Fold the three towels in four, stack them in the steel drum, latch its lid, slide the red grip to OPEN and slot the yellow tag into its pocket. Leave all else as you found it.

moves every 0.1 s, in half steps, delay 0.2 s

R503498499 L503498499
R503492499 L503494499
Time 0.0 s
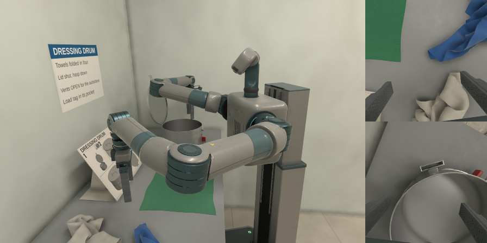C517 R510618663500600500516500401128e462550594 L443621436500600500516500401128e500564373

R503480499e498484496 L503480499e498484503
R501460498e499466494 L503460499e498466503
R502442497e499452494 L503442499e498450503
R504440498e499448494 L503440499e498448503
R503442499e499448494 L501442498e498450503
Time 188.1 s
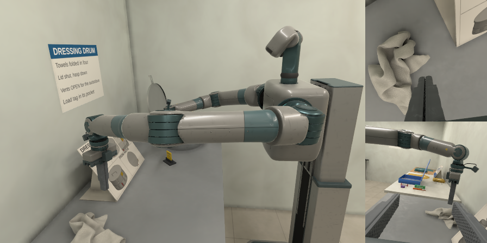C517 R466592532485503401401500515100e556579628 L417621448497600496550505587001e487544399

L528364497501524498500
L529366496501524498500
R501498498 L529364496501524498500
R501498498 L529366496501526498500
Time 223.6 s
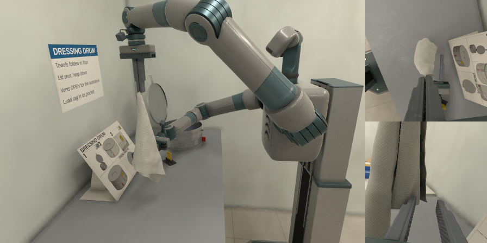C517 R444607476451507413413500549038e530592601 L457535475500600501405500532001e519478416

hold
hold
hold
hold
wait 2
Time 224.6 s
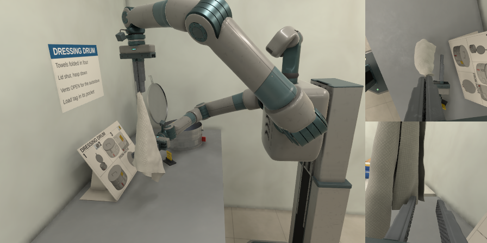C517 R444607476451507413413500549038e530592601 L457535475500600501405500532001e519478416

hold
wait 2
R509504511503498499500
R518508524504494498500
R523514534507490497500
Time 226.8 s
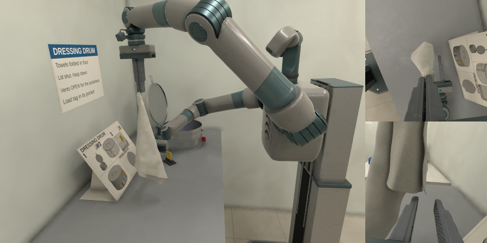C517 R446617479466517408406500535030e527585601 L457535475500600501405500532001e519478416

hold
hold
hold
hold
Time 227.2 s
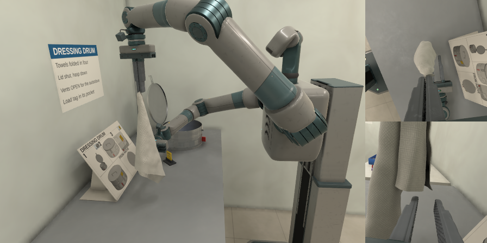C517 R447617479466517408406500535030e527585601 L457535475500600501405500532001e519478416

hold
hold
hold
hold
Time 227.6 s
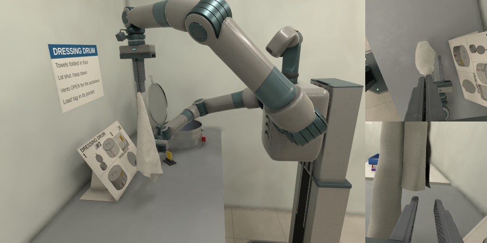C517 R447617479466517408406500535030e527585601 L457535475500600501405500532001e519478416

hold
hold
hold
hold
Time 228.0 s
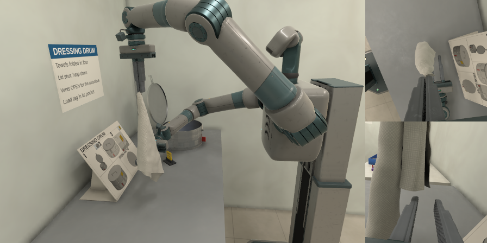C517 R447617479466517408406500535030e527585601 L457535475500600501405500532001e519478416

hold
hold
hold
hold
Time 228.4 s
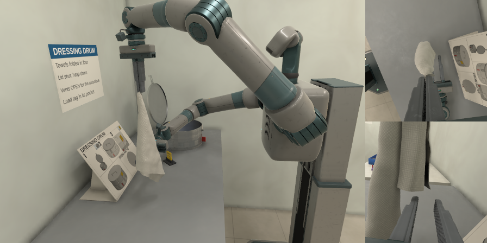C517 R447617479466517408406500535030e527585601 L457535475500600501405500532001e519478416

hold
hold
hold
hold
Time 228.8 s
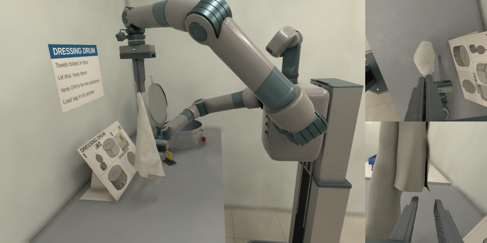C517 R447617479466517408406500535030e527585601 L457535475500600501405500532001e519478416

hold
hold
hold
hold
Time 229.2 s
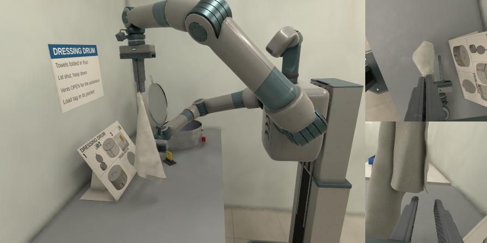C517 R447617479466517408406500535030e527585601 L457535475500600501405500532001e519478416

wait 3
R503488495500500500492
R504476491
R504454491
R504442493
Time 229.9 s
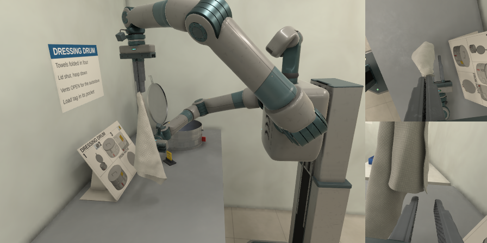C517 R447616479466517408406500535030e527585601 L457535475500600501405500532001e519478416

R502452497
R503472499
hold
hold
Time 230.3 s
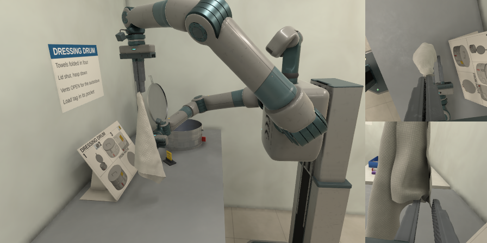C517 R447608478466517408406500535022e526579602 L457535475500600501405500532001e519478416

hold
R501498498500500500490
R502498497500500500490
R502498497500500500490
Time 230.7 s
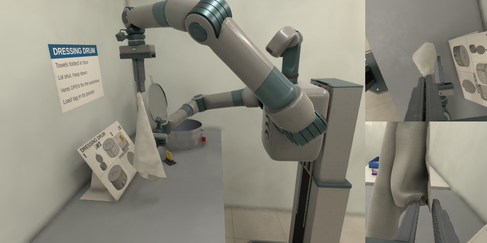C517 R447608478466517408406500535022e526578602 L457535475500600501405500532001e519478416

R503498499500500500494
R503498499500500500495
hold
hold
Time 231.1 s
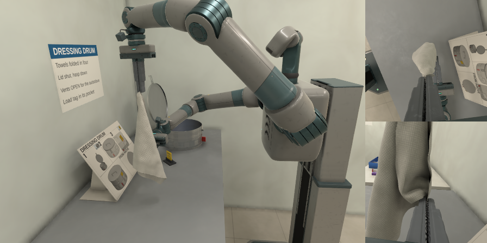C517 R447608478466517408406500535003e526579602 L457535475500600501405500532001e519478416

hold
hold
hold
hold
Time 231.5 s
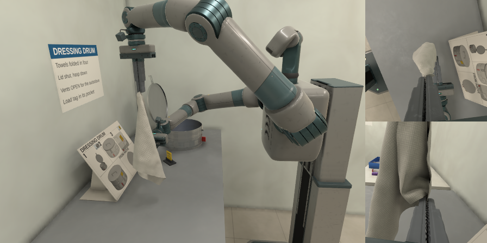C517 R447608478466517408406500535003e526579602 L457535475500600501405500532001e519478416

hold
hold
hold
hold
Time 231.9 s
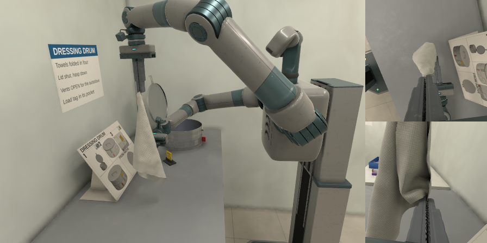C517 R447608478466517408406500535003e526579602 L457535475500600501405500532001e519478416

hold
hold
hold
hold
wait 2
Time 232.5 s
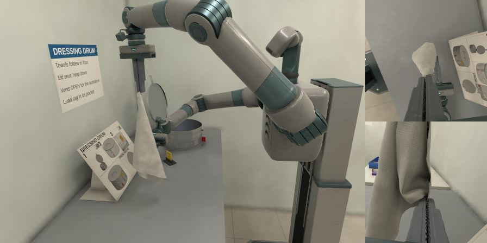C517 R447608478466517408406500535003e526579602 L457535475500600501405500532001e519478416

hold
hold
hold
hold
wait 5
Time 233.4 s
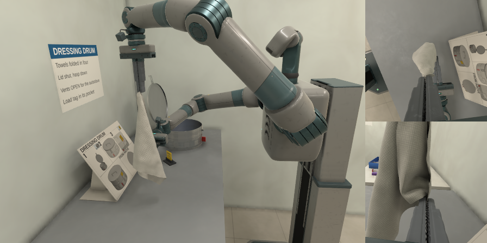C517 R447608478466517408406500535003e526579602 L457535475500600501405500532001e519478416

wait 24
R502498516508498498500 L498502496499520502500
R499500533517496497500 L493506493499540504500
R497498548522496496500 L491508489501556506500
R499500552525496495500 L489508488503562507500
R499498555526496493500 L489510488503562507500
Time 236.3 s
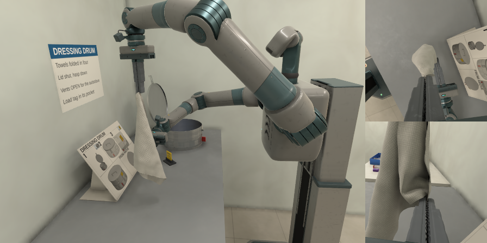C517 R447608481467522408406500534003e526575603 L456536474499600500410499544001e518479415

R500496558526496493500 L488512489502564508500
R499494562526496493500 L488514489502564508500
R500492565526496493500 L488516489502564508500
R502488566526496493500e506412499 L488518489501562506500
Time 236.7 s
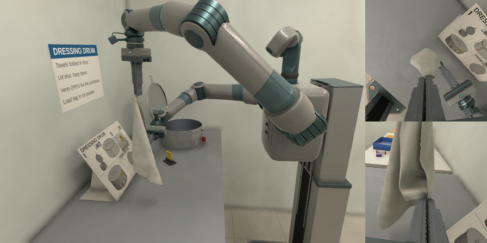C517 R446608490470536412405498532003e526560605 L454538473495600503432495573001e516481410

R502486569526496493500e508416498 L488518489501562506500
R505482568526496493500e509416494 L489520488501562506500
R504480570526496493500 L489522488503564507500
R505474568526496493500 L489524488502564508500
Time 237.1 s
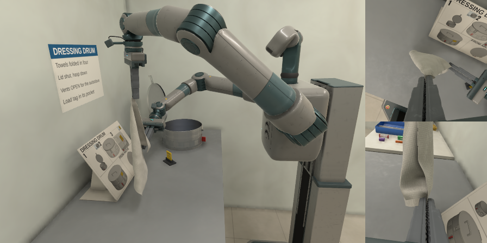C517 R446606503474551418404497529003e528542606 L451541471493600506467492594001e512486404

R505468568526496493500 L488524489503564507500
R509464566526496493500 L488526489502564508500
R507462565526496493500 L488526489503562507500
R508458560525496495500 L488530489500562507500
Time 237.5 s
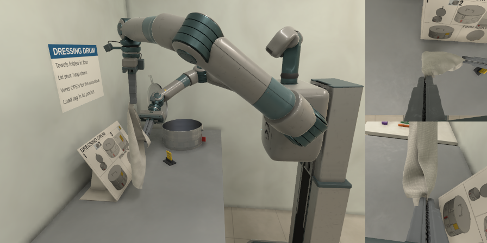C517 R447601515478564426404497526003e531529606 L448546469492599510504490599001e509492398

R508456556526496493500e509452487 L489530491501562506500
R507454550526496493500e505466489 L488532489501564506500
R507452548526496493500e502470487 L488532489503564507500
R507452541526496493500e499468480 L488534489502564508500
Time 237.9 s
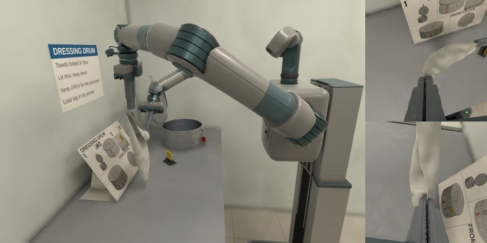C517 R448594525482574436403497524003e534520604 L446551468493599514540490591001e506498394

R506452535525496495500e497468476 L488534489502562508500
R506454528525496495500e492472473 L489534491502562508500
R503456524526496493500e487472465 L488536489501564506500
R502458518526496493500 L488538489501564506500
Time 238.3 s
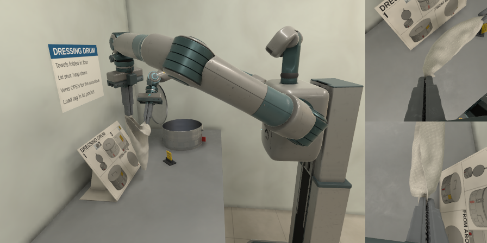C517 R448588531485582445402497521003e535515603 L444556467494598517567492574001e503503391

R502460516526496493500e481474456 L488540489501564506500
R501464510525496495500e477482458 L488540489503562507500
R501468506525496495500 L488540489502564508500
R499472502523496494500 L489540491502564508500
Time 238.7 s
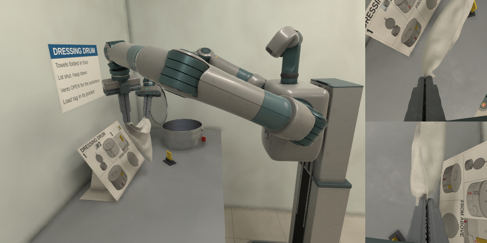C517 R448580534490591459402498518003e533509596 L441564465497598520591494540001e499511389

R498476499524496492500 L489542491500564507500
R498478496526496493500 L488542489501562506500
R499480494525496495500 L489542491501560506500
R501486496 L493528493501542506500
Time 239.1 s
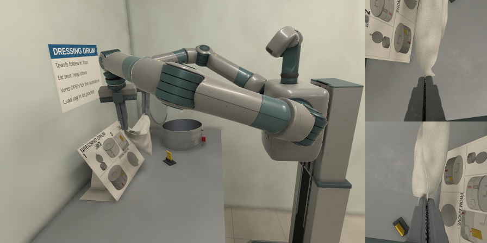C517 R448576535495596472401499516003e530505587 L438571463501598520600498504001e496518388

R501492498509498497500
hold
L503498502500502500500
hold
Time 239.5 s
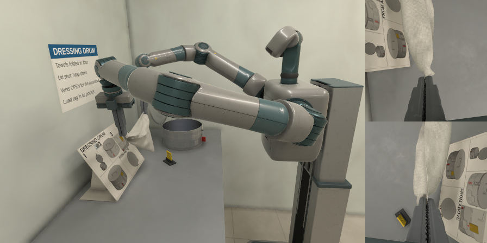C517 R447575534497598480401500514003e528502582 L437575462502598521599501486001e495522388

R503498499
hold
hold
hold
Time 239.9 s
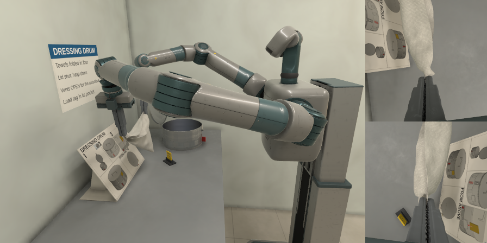C517 R447575534497598480401500514003e528502582 L437575462503598521599500486001e495522388

R504498501
hold
R504498501
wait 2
R506498502491502503500 L508478503499480497500e503484509
R507500504482504505500 L513458506498458496500e512466508
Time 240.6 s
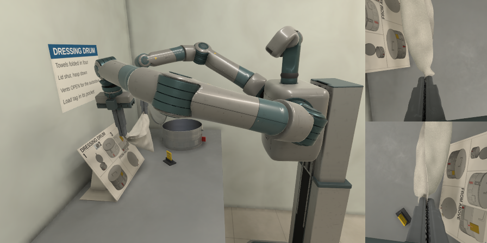C517 R447575534497598480401500514003e528502582 L437575462503598521599500486001e495522388

R508504506476504508500 L518440509499440494500e516454508
R510506507474504507500 L521438512499434494500
R509514501474504507500 L521442512499432494500
R505520496474504507500 L518448509498432492500
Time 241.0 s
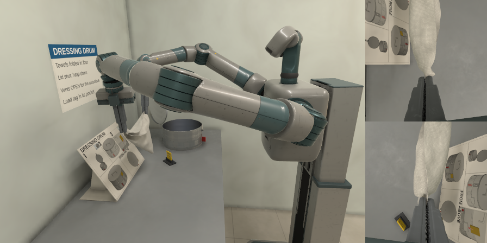C517 R448575534494595471401499516003e531505590 L439568463500598521600498509001e498515388

R504530491474504507500 L516452508498432492500
R503538488473504508500 L518458509498432492500
R504546483471504507500 L519462508499432494500
R503548478471504507500 L521464509499434494500
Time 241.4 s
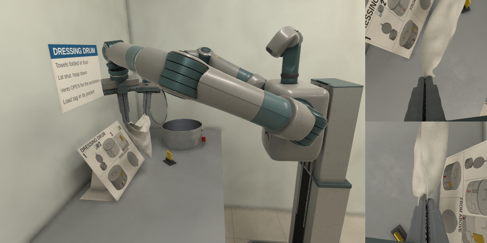C517 R449579534490590457402498519003e534512599 L441560465497598519588494547001e501508390

R501550469472504506500e496558531 L519466508499434494500e517462521
R499554461474504507500 L518468509498432492500e517462526
R498556456474504507500 L516468508498432492500e517462528
R497556450474504507500 L518470509498432492500
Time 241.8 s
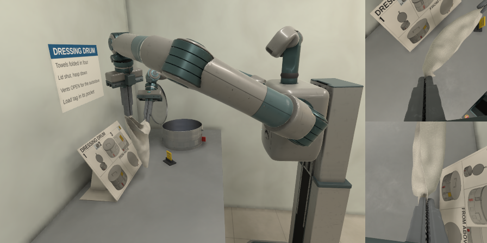C517 R448588530485581443402497521003e535521606 L444554467493598516564492577001e504501392

R498554446474504507500 L519470508499432494500
R497552440473506508500 L519472508499432494500
R498546431473504508500 L519472508499432494500
R497542428473504508500 L519472508497432493500
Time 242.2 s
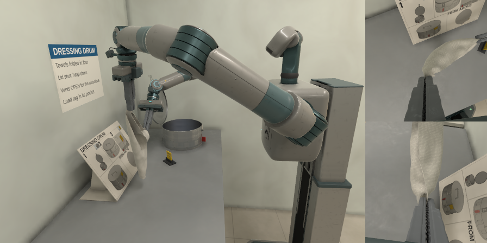C517 R447598522481571432403497524003e533532609 L447549468492599512528490595001e507495396

R497536426474504507500 L517474507497432493500
R497534426474506507500 L519476508498434492500
R500526425474506507500 L517476507499432494500
R501520423473504508500 L519476508500432493500
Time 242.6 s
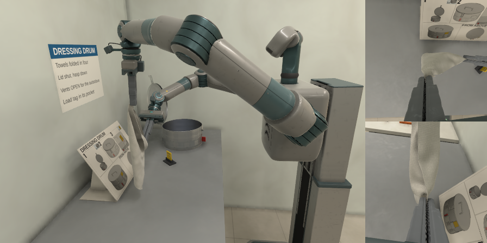C517 R447605510477559423404497527003e530544609 L449545470492599508489491599001e510490400

R502512425471504507500 L519474508499432494500e515474539
R502508425471504507500 L519476508498432492500e515476542
R503504427474504507500 L518476509497434493500
R503500430474504507500 L518476509497432493500
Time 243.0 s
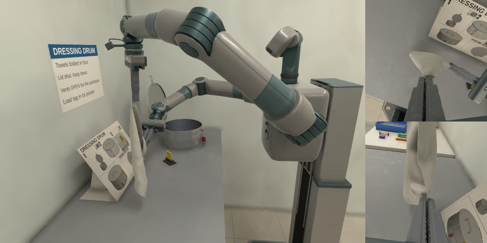C517 R446609498472546415405498530003e528558607 L452542471493600505452493587001e513485405

R505496436474504507500 L518478509499434494500
R505492438473504508500 L519476508499432494500
R507488440473506508500 L519478508499432494500
R506486444474506507500 L517478507499436494500
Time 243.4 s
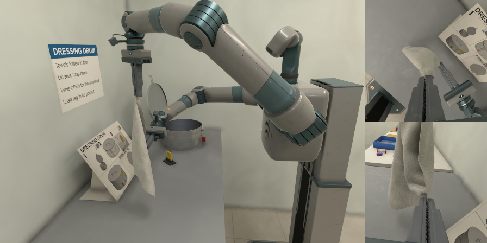C517 R446609486469532410405499532003e527571605 L454538473496600501422496562001e516481411

R507490461481504504500 L514484504499454494500
R504494479
hold
hold
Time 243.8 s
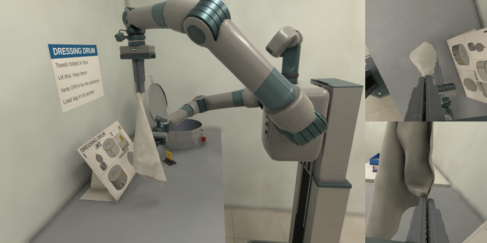C517 R447608478466518408406500535003e527583602 L457535475499600500406499533001e518479415

hold
hold
hold
hold
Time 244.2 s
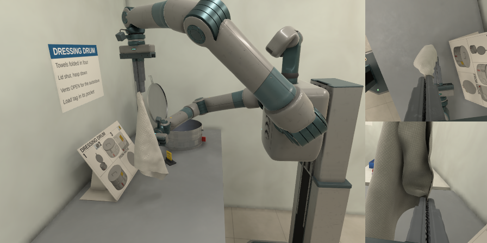C517 R447607478466517408406500535003e528584602 L457535475500600500405500531001e518479415

hold
hold
hold
hold
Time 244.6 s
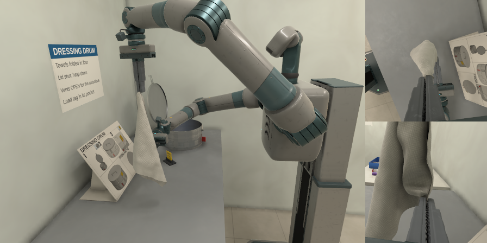C517 R447607478466517408406500535003e528584602 L457535475500600500405500532001e518479415

hold
hold
hold
hold
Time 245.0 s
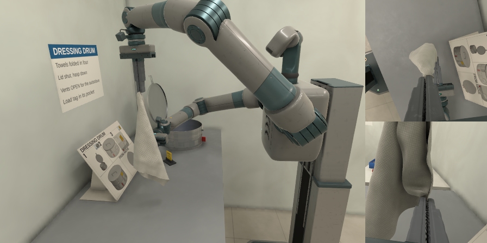C517 R447607478466517408406500535003e528584602 L457535475500600500405500532001e518479415

hold
hold
hold
hold
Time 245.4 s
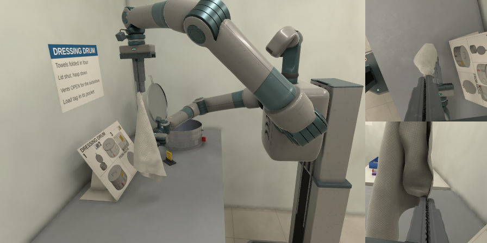C517 R447607478466517408406500535003e528584602 L457535475500600500405500532001e518479415

hold
hold
hold
hold
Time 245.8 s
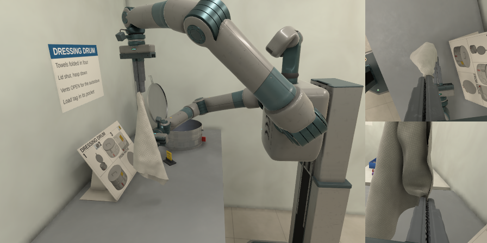C517 R447607478466517408406500535003e528584602 L457535475500600500405500532001e518479415

hold
hold
hold
hold
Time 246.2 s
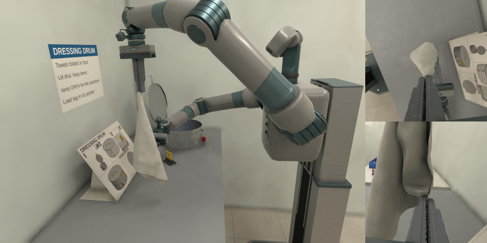C517 R447607478466517408406500535003e528584602 L457535475500600500405500532001e518479415

hold
hold
hold
hold
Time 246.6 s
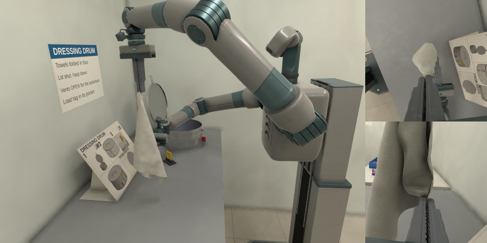C517 R447607478466517408406500535003e528584602 L457535475500600500405500532001e518479415

hold
hold
hold
hold
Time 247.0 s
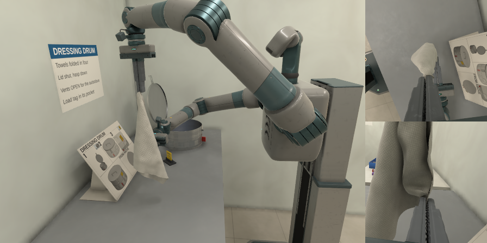C517 R447607478466517408406500535003e528584602 L457535475500600500405500532001e518479415

hold
hold
hold
hold
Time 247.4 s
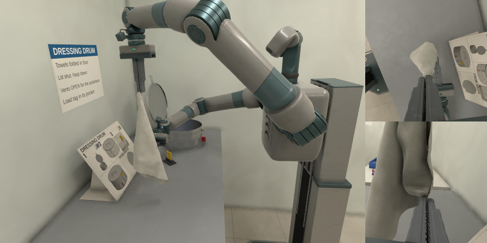C517 R447607478466517408406500535003e528584602 L457535475500600500405500532001e518479415

hold
hold
hold
hold
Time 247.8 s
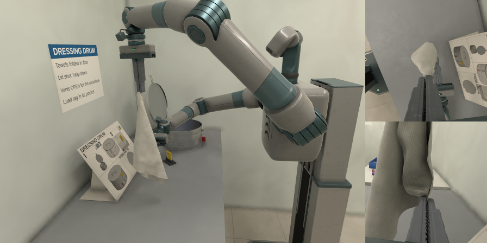C517 R447607478466517408406500535003e528584602 L457535475500600500405500532001e518479415

hold
hold
hold
R504498501500500500515
R505498503
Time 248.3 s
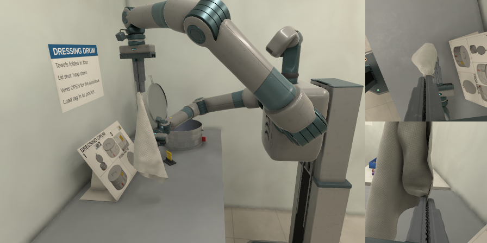C517 R447607478466517408406500535003e528584602 L457535475500600500405500532001e518479415

hold
hold
hold
hold
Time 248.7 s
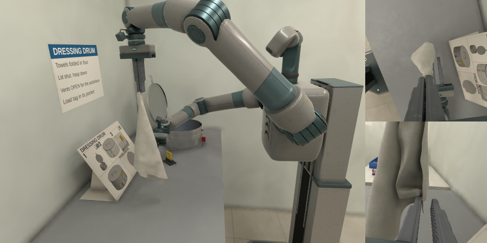C517 R447607478466517408406500535018e528584602 L457535475500600500405500532001e518479415

hold
hold
hold
hold
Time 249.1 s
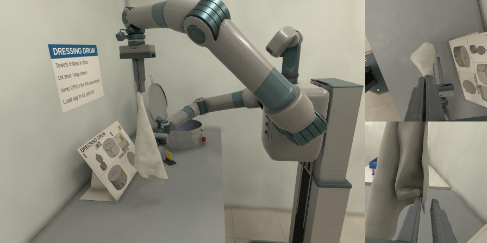C517 R447607478466517408406500535018e528584602 L457535475500600500405500532001e518479415

R501498498
R499498497
hold
hold
